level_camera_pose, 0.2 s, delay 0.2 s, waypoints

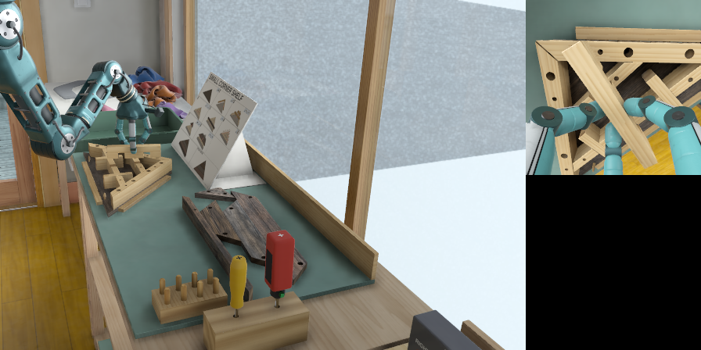R -365 602 1597, 0 100 -2, -76 -1 -64, 21, tips 0 -17 151, 19 11 152, -15 9 151. Base. Camera 725, 2 39 92, 100 -4 0
R409650649500600498424499436021t500500500i500500500m500500500 B500500500

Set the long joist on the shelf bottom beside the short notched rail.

R401654652500600499441500419006t500506497i489494495m508495496
